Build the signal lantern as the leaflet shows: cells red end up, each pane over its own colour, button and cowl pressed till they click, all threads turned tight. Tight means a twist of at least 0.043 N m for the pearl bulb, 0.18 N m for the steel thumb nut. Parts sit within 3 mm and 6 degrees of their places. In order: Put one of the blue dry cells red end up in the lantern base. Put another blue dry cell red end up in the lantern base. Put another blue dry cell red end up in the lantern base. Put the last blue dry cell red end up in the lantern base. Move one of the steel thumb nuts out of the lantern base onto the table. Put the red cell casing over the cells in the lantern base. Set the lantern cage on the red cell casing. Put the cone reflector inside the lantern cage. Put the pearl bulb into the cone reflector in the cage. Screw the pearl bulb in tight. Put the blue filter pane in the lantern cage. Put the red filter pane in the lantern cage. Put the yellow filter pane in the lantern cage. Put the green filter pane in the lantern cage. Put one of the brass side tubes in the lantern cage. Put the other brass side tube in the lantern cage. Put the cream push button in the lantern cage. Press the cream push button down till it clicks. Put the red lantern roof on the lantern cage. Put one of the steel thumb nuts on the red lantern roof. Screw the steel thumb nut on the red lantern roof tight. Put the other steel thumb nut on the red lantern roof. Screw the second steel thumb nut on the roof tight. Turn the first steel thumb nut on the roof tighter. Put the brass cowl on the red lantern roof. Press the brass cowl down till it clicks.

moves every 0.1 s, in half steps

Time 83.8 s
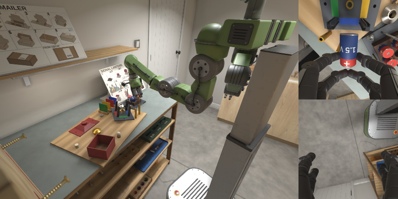C529 R675638530500600500424500435126t518426647i518574647m482574647r482426647e635595467 L486626489517598506457502590027t518521646i518479647m482494642r482506641e531583435

L554504564515430481500
L556508563518430484500
L559510563519430485500
L559512563521430489500
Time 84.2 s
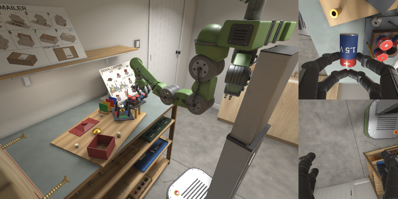C529 R675638530500600500424500435126t518426647i518574647m482574647r482426647e635595467 L497628503521594526419502559027t518521646i518479647m482494642r482506641e534597435

L560514562523430490500
L561516559525430493500
L560518558529432495500
L559520553533434497500
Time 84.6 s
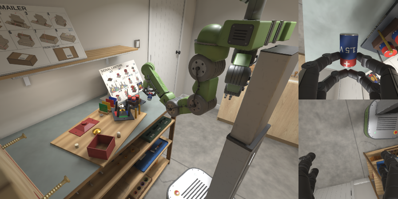C529 R675638530500600500424500435126t518426647i518574647m482574647r482426647e635595466 L509631517507587549401500514026t518521646i518479647m482494642r482506641e545613431

L557520547538436501500
L555522541543440507500
L551522537549446511500
L544520531549454515500
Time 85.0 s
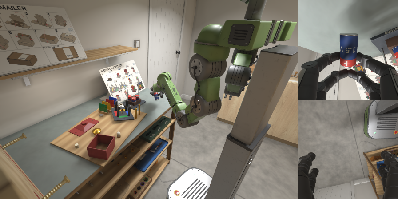C529 R675638530500600500424500435126t518426647i518574647m482574647r482426647e635595467 L519636527480570568404500472027t518521646i518479647m482494642r482506641e558623418

L536518528545462516500
L526522518531478514500
L515524509517490509500
L504518502508496504500
